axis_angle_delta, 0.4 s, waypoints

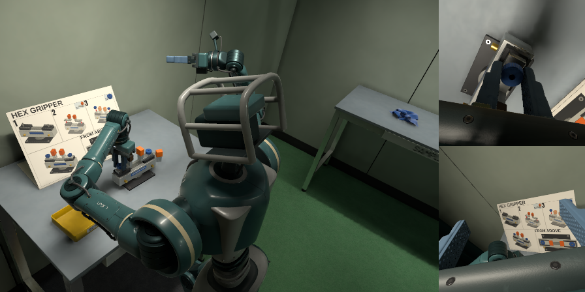R 438 -236 511, 88 44 -18, 37 -88 -31, 110. L 501 -34 106, 0 -1 -100, 97 24 0, 25. Base. Camera -244 567 916, 39 -71 -58, -80 -57 16

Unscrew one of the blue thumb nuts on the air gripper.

right position: 0.0 0.0 0.0
left position: 0.1 0.1 0.0; rotation: 0.00 0.00 -1.00 20.8; gripper: 4.0
base: 0.0 0.0 0.0
